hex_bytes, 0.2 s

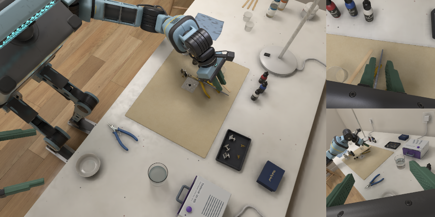R -275 555 184, 88 32 35, 34 8 -94, 110. L 244 777 548, 52 82 -23, -54 11 -83, 20. Camera 1575, 3 87 49, 100 -3 0

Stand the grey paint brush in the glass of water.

8008008008008008000007F58018EC800800800D0F
